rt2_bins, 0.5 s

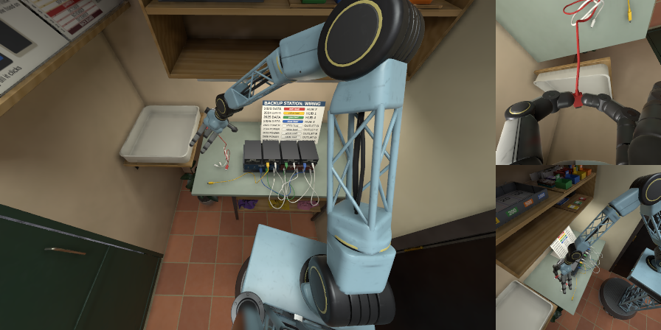R 577 596 349, 18 54 -82, -98 14 -12, 10, tips 0 -19 158, 30 126 156, 0 15 160, -30 126 155. Base. Camera 8 224 999, 53 16 -83, 28 -96 0

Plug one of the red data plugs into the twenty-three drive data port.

0 125 131 188 150 132 98 255 128 128 128 128 128 128 128 128 128 128 128 128 128 128 128
